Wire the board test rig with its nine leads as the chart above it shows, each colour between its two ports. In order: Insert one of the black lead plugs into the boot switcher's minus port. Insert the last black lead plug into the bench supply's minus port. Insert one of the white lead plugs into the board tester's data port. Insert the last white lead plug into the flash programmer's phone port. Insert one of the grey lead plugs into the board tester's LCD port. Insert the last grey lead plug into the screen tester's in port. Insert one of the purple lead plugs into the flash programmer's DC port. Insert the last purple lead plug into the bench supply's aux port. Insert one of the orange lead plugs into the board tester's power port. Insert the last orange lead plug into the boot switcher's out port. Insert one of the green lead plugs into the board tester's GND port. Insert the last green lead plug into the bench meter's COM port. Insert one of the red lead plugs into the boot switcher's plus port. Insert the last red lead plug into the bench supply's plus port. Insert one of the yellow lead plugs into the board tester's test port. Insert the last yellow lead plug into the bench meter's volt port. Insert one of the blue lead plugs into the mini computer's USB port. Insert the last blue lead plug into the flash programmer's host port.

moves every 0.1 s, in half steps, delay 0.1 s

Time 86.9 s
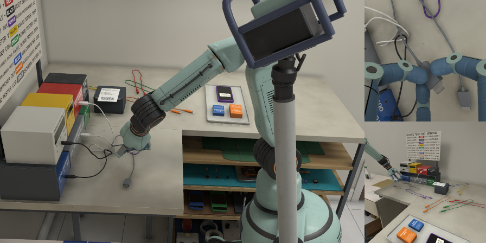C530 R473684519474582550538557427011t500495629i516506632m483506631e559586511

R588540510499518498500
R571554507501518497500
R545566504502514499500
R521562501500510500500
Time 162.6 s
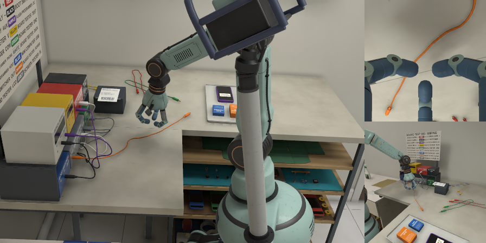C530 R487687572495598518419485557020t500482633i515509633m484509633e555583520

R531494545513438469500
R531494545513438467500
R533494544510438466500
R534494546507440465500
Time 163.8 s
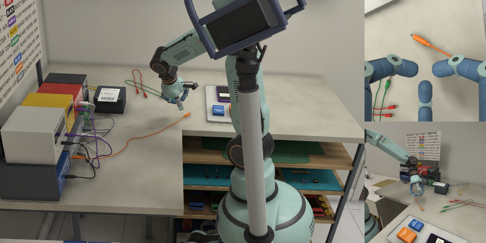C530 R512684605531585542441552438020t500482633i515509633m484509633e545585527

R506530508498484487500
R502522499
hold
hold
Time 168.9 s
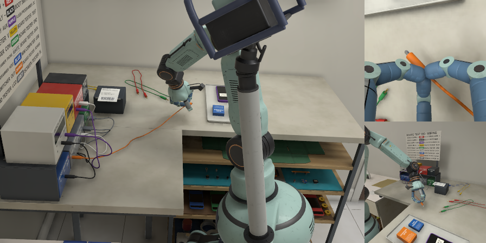C530 R518688611531583546450555433001t500492630i509503633m492502633e545585528

R462484441504464498500
R450500422503452496500
R445504418502446495500
R447506417500444496500
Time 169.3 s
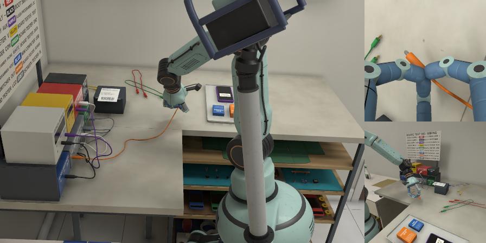C530 R507686596516581556476558422001t500492630i509502633m492502633e554583520

R445508416501442497500
R448506419504442498500
R445506418504438498500
R445508418504438498500
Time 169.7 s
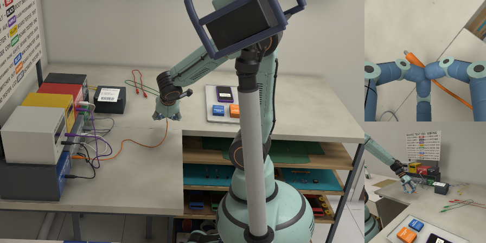C530 R495687578492579560513561422001t500492630i509502633m492502633e564582519

R445508418504440498500
R445506418504440498500
R446506420504442500500
R446506420504444500500
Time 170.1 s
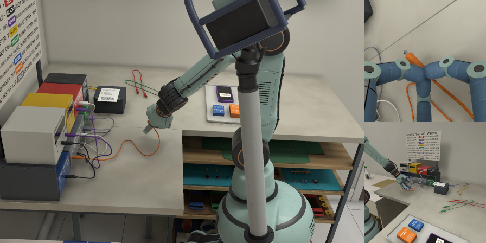C530 R482688559467577554546563438001t500492630i509502633m492502633e568582522

R444506419504444500500
R444508419504446500500
R445508420504448500500
R445506420504450500500
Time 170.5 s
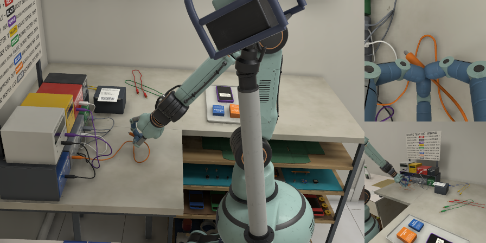C530 R469690541448575541567565464001t500492630i509502633m492502633e564582525

R444506419504452500500
R444506419504456500500
R442504420504458500500
R442506420505458502500
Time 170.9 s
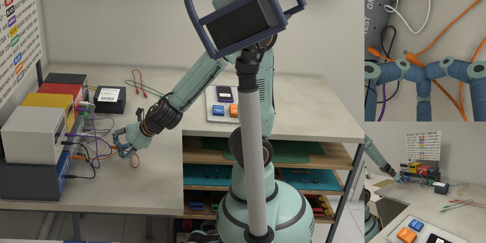C530 R457691523438574525575566491001t500492630i509502633m492502633e555583526

R442506420504462503500
R438512435503470501500
R431520456504478500500
R436522476504486500500
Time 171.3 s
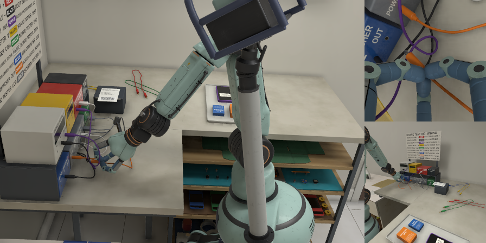C530 R443694509433574513575566511001t500492630i509502633m492502633e542586522

R449522492
R469514500
hold
hold
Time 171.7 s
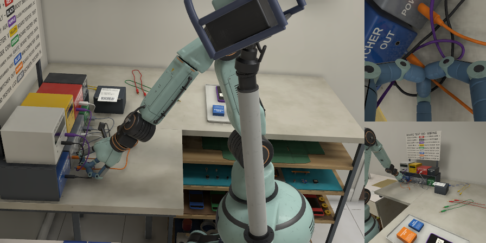C530 R436697507433574512574566513001t500492630i509502633m492502633e535588521

hold
hold
R491498500500502500500t500506496i485494488m515494488
R482498500501504502500i484493488m516493488
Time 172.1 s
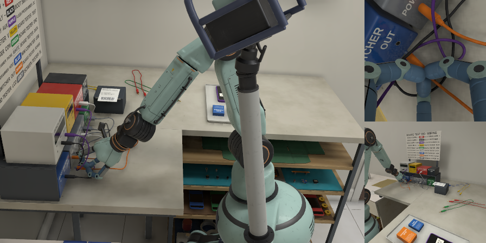C530 R435697507433573512574566513001t500492630i509502633m492502633e534588520

R479496499499504503500
R479496499499504503500m516493487
R487500500
R492504497
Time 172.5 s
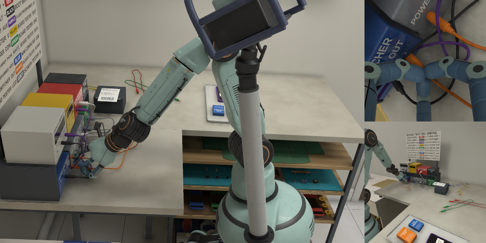C530 R431696507432572514574567511001t500492630i508502633m492502633e532589520

R495504498
R492504497
R490504498t500507496
R488500499
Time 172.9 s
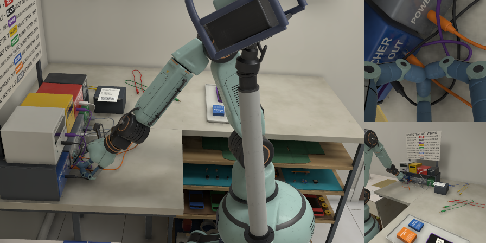C530 R431697507432572514574567510001t500492629i508503633m492503633e531589519

hold
R487498502500500500500i483492487m517492486
hold
R487500500
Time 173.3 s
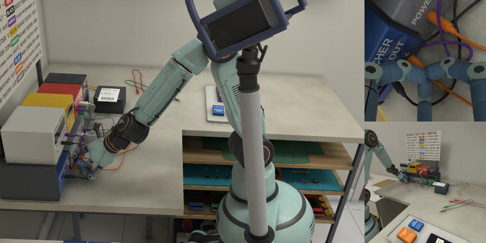C530 R431697507432572514574567510000t500494629i508504633m492504633e531589519

hold
hold
R487500502
hold
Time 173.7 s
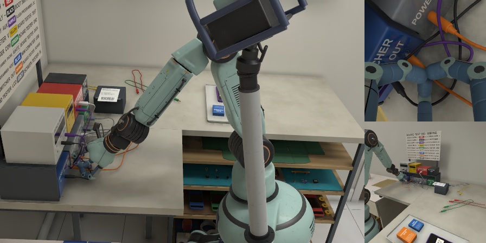C530 R431697507432572514574567510000t500494629i508504633m492504633e531589519

R485502501
R482500500
R482500500
hold
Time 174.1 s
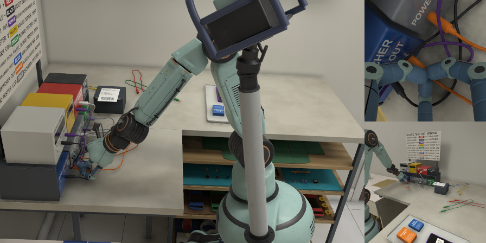C530 R431697507432572514574567510001t500494629i508505633m492505634e530590519

hold
hold
R491498500
R500498500
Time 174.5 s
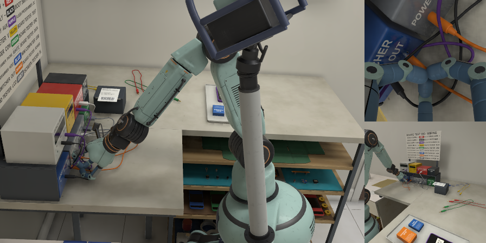C530 R431697507432572514574567510001t500494629i508505633m492505634e531589519

R506500499
R513500498
R511500499t500506496
hold
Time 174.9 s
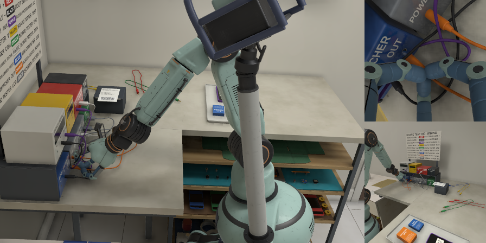C530 R433697507432572514573567510000t500493630i508503633m492503634e532589520

hold
Ri483492486
R498500501
R493498504501504493500
R490496503501508488500
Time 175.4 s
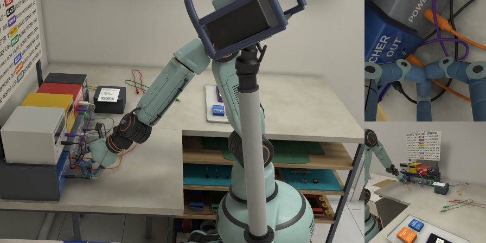C530 R432696508434574515575565510000t500493630i508503633m492502634e532589520

R492500497500504491500
R494502496
R495504498
R492504497
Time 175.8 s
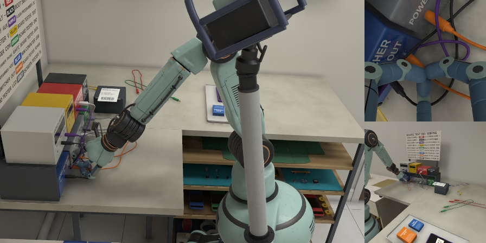C530 R431697507437576516578562508000t500493630i508503633m492503634e530589519

R490504498
hold
R488500499
R487498500t500506496
